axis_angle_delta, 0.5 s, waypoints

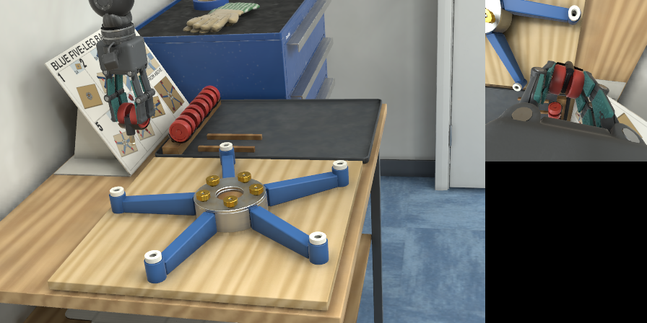R 952 -211 182, 0 0 -100, 96 -27 0, 47. Base. Camera 481 1058 657, 18 -89 -42, -98 -15 -10

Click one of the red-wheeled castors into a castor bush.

position: 1.3 9.4 -3.6; rotation: 0.00 -0.01 1.00 9.8; gripper: 3.8
base: 0.0 0.0 0.0
